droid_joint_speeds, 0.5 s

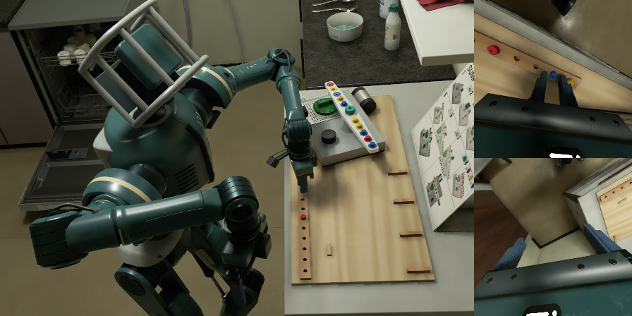R joints -17 131 33 108 -49 87 -145, 382 -292 338, 0 0 -100, 0 100 0, 110. L joints 54 66 -73 133 -112 88 -84, 310 240 44, 0 0 -100, -51 86 0, 22. Torso joints 441. Base. Camera 709 -885 1236, -35 66 -66, 92 36 -13

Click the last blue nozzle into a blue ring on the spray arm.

[0.00, 0.00, 0.00, 0.00, 0.00, 0.00, 0.00, 0.00, -0.03, -0.01, -0.02, -0.03, -0.05, -0.03, 0.00, 1.00, 0.000, 0.000, 0.000, 0.000]
